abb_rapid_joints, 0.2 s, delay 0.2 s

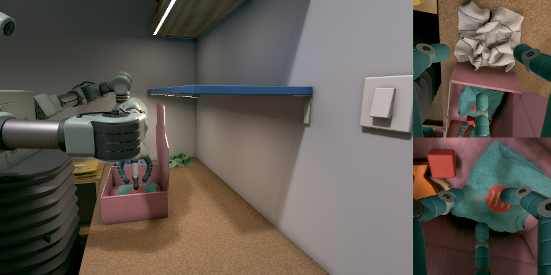R joints 87 16 -84 108 -125 106 146, 424 26 88, 0 14 -99, -4 99 14, 49, tips 0 -33 147, 28 16 147, -28 16 146. L joints 117 70 -98 122 -116 123 55, 370 351 190, 0 0 -100, 71 70 0, 81, tips 0 48 147, 42 -25 147, -41 -24 146. Torso joints 264. Base. Camera 463 -840 385, 23 96 -17, 97 -23 1
T_ROB_R: MoveAbsJ [87.4,15.6,-83.9,107.8,-125.0,106.4,145.9], vmax, fine, tool0;
T_ROB_R: g_MoveTo 49.4;
T_ROB_R: Set_thumb [0.0,-32.9,146.7];
T_ROB_R: Set_index [28.3,16.0,146.6];
T_ROB_R: Set_middle [-28.3,16.3,146.3];
T_ROB_L: MoveAbsJ [116.7,70.0,-98.1,122.5,-116.3,123.4,54.9], vmax, fine, tool0;
T_ROB_L: g_MoveTo 80.5;
T_ROB_L: Set_thumb [0.0,48.0,146.7];
T_ROB_L: Set_index [42.2,-24.5,146.6];
T_ROB_L: Set_middle [-41.4,-24.1,146.4];
Set_torso [264.3];
Set_base [0.0,0.0,0.0];

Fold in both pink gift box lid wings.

T_ROB_R: MoveAbsJ [93.4,15.0,-83.8,107.7,-121.2,111.7,143.1], vmax, fine, tool0;
T_ROB_R: g_MoveTo 63.7;
T_ROB_R: Set_thumb [0.0,-39.7,146.7];
T_ROB_R: Set_index [33.8,19.3,146.6];
T_ROB_R: Set_middle [-34.9,20.3,146.4];
T_ROB_L: g_MoveTo 81.1;
T_ROB_L: Set_thumb [0.0,47.7,146.8];
T_ROB_L: Set_index [42.0,-24.3,146.6];
T_ROB_L: Set_middle [-41.9,-23.6,146.1];
Set_base [-0.1,0.0,0.0];
